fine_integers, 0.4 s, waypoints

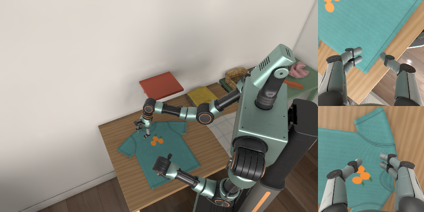R 644 -53 96, 20 22 -95, 82 -58 3, 39, tips 0 -29 145, 12 27 147, -12 27 147. L 427 145 98, 7 -36 -93, -97 21 -15, 40, tips 0 29 145, 12 -28 147, -12 -28 147. Base. Camera 216 720 1297, 25 -63 -74, -94 -34 -3
64401,-5272,9587,-26622,-13855,-4249,3881,0,-2884,14541,1151,2707,14693,-1152,2706,14693,42654,14465,9754,18102,-23036,4945,3997,0,2903,14522,1151,-2804,14668,-1152,-2804,14668,0,0,0

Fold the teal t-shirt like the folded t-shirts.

64261,-5230,9695,-26626,-13858,-4297,3927,0,-2847,14549,1151,2742,14700,-1152,2742,14700,42489,14513,9804,18108,-23054,4961,4021,0,2892,14493,1152,-2825,14622,-1151,-2825,14622,3377,524,843
